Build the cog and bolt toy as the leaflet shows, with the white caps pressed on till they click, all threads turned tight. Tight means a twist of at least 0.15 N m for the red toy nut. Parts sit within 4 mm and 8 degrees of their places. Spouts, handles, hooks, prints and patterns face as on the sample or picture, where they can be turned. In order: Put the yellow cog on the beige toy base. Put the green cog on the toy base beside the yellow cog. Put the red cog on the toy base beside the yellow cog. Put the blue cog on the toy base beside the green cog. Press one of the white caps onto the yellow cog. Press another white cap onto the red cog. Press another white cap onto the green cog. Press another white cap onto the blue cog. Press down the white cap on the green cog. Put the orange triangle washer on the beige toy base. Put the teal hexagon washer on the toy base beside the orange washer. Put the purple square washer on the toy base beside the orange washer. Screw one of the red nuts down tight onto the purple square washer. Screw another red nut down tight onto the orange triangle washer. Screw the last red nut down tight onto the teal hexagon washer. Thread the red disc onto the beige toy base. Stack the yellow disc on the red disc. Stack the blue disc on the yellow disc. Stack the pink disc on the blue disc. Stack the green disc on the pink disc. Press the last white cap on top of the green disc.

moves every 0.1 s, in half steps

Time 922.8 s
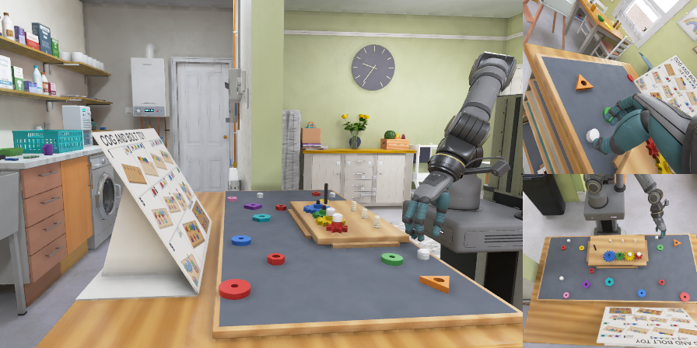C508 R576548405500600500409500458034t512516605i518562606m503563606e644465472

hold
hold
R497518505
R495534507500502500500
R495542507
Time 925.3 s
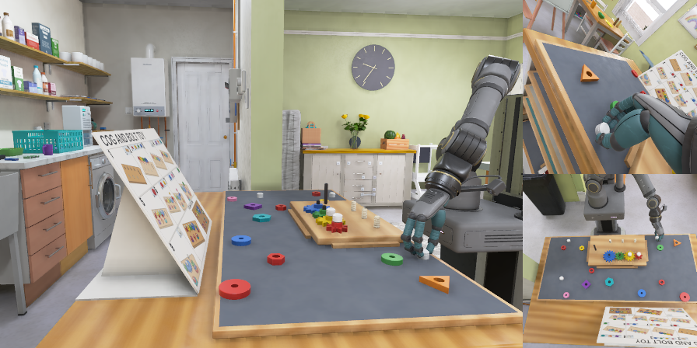C508 R576557405500600500409500459017t512525605i518554605m503555605e643468468

Rt500499500i499500500m500496500
Ri500501499m500496500
R500500502t501505499i500496499m500499500
Rt501511497i500492498m500499499
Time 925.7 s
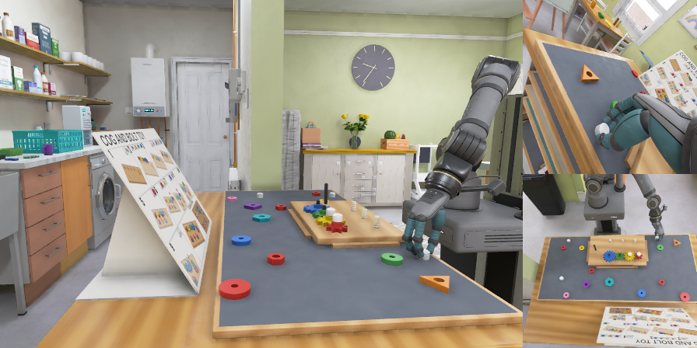C508 R576557405500600500409500459016t513524605i518553605m503552605e643468468

R498496502t501509498i500494499m500500499
R497480505500502500500t500509498i499494499m500499499
R490460512500506500500t501510497i499493498m500498499
R477446536500510500500i499492498
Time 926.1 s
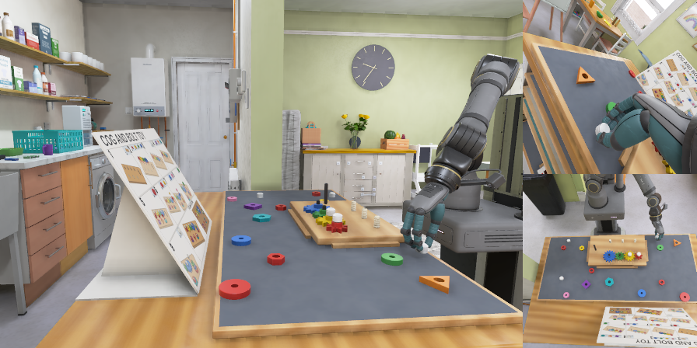C508 R575553407500600500408500461015t512526605i518553606m503553605e644467470

R458442561500514500500
R445450582500516500500m500497499
R437460592500516500500t501510497
R434470597500516500500i500491497
